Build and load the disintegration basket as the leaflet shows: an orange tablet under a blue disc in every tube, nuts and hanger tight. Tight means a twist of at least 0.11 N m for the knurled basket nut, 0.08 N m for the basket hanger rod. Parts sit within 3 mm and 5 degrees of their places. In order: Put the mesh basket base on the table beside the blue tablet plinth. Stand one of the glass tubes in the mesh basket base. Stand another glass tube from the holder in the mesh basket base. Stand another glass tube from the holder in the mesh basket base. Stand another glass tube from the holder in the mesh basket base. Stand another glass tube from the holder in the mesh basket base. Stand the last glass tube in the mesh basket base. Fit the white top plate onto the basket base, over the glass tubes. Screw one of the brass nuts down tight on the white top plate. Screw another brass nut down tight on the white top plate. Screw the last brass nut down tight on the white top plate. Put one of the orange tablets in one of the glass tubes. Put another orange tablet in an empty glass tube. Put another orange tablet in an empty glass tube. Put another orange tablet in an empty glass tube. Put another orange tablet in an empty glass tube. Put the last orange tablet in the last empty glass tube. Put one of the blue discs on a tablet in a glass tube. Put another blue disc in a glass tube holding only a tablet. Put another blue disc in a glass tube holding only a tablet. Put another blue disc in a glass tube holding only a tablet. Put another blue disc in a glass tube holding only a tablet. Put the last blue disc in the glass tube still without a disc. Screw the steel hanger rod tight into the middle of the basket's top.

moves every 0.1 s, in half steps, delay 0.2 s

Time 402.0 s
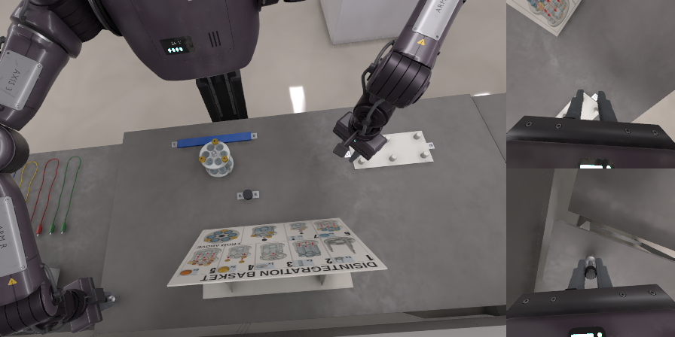C566 R379696234500600500452500588017e376590301 L549665325500600500435500576024e588576384

hold
hold
hold
hold
R501498503
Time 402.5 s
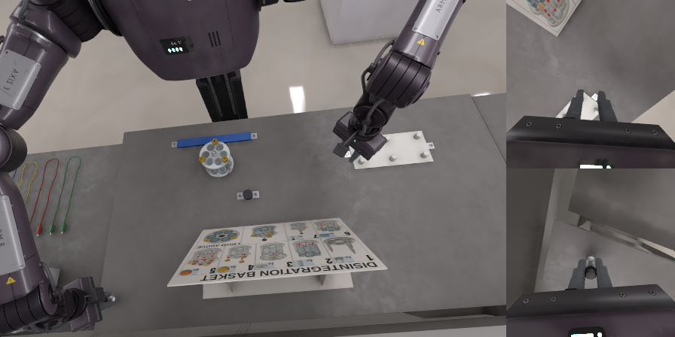C566 R379696234500600499452501588017e375590301 L549665325500600500435500576024e588576384

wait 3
R504484509500496500500
R512470519500486500500
R530458545500464500500
R548450573502442501500e442454525
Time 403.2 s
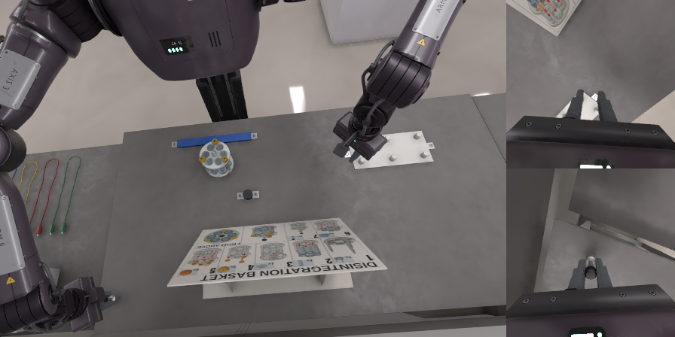C566 R380694234500600499450501586017e371587302 L549666325500600500435500576024e588576384

R560446588500430500500
R566450594500424500500
R568452595502420501500
R567454597503420499500
